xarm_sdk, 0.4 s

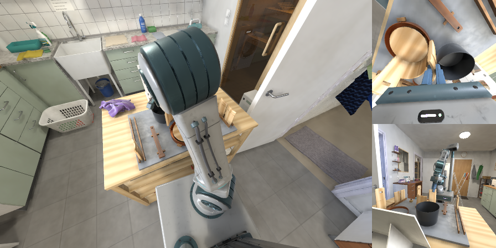R 512 68 1062, 20 -16 -97, 64 77 0, 9. Base. Head -18 51. Camera -4 127 1548, 60 -20 -78, -31 -95 0
arm.set_servo_cartesian([512.3, 67.7, 1062.0, -179.9, 14.7, 140.6])
arm.set_gripper_position(66)
base.move(0.0, 0.0, 0.0)
head.move(-18.1, 50.9)

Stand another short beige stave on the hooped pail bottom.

arm.set_servo_cartesian([507.3, 59.8, 1045.1, -180.4, 14.6, 140.6])
arm.set_gripper_position(4)
base.move(0.1, 0.0, 0.0)
